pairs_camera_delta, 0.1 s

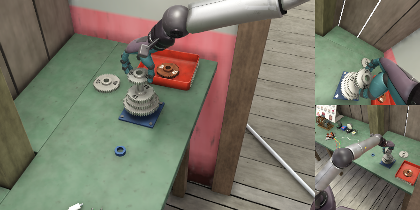R -53 -90 1062, 0 70 71, -82 -41 41, 61, tips 15 8 124, 24 84 125, 7 85 125, -10 43 56, -22 42 51. Camera 841, -1 -71 -70

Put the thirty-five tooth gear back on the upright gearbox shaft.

position x=+3 y=+2 z=+4 rotation rx=-0.2 ry=+0.6 rz=-0.1 grip=-15 thumb thumb_x=+2 thumb_y=+30 thumb_z=-4 index index_x=-1 index_y=-16 index_z=-1 middle middle_x=+0 middle_y=-15 middle_z=-3 ring ring_x=+0 ring_y=-1 ring_z=+0 little little_x=+1 little_y=+0 little_z=+0
